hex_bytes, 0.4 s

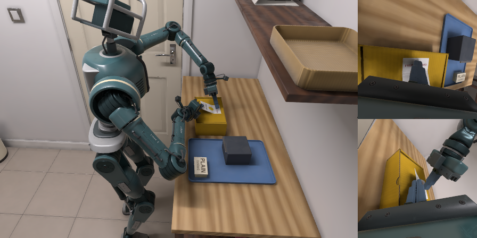R 130 776 1089, 56 27 78, 43 -90 1, 0. L 219 791 1112, 30 86 -42, -14 -39 -91, 0. Base. Camera 1750, 1 62 78, 100 -2 0

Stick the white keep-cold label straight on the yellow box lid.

800800800800800800E14800800808800800800FFF800800800
